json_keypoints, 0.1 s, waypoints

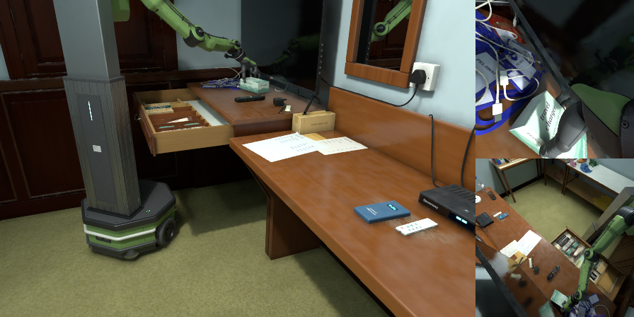R 561 -551 864, -15 -22 -96, 83 -56 0, 78, tips 15 1 125, 24 95 126, 7 95 126, -10 42 57. Base. Camera -1375 -1164 1226, 86 31 -39, 34 -94 0
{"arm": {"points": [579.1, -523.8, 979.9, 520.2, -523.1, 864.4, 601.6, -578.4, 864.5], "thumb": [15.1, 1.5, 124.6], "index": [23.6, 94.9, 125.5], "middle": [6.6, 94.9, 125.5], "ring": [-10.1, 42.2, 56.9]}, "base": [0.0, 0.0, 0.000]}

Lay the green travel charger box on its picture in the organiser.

{"arm": {"points": [559.0, -502.2, 1017.4, 506.2, -504.5, 901.7, 575.9, -551.6, 901.5], "thumb": [15.8, 22.7, 124.6], "index": [22.7, 83.4, 126.5], "middle": [6.5, 84.9, 125.3], "ring": [-10.1, 42.4, 56.5]}, "base": [-0.1, 0.0, 0.001]}
